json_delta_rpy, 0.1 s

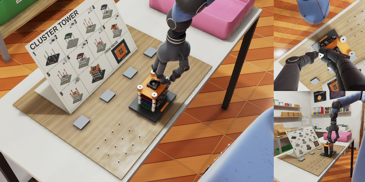R 529 -98 134, 1 5 -100, 34 94 5, 4, tips 0 -15 177, 15 8 178, -15 16 179. Camera -79 463 1088, 51 -35 -78, -57 -82 0

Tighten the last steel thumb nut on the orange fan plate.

{"arm": {"position": {"x": -1.0, "y": 0.7, "z": 0.0}, "rotation": {"roll": -0.3, "pitch": -0.3, "yaw": -5.8}, "grip": 0.00}}
